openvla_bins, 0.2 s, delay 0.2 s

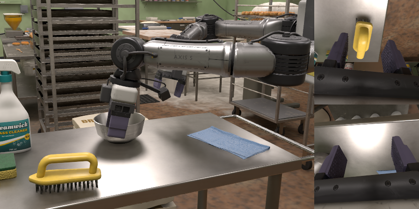R 37 -49 1398, -25 96 16, 88 16 44, 80. L -95 52 866, -21 95 21, 17 25 -95, 60. Base. Camera 423, 1 -96 -26

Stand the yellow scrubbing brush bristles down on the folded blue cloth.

128 128 128 128 128 128 217 128 128 128 128 128 128 163 143 132 125
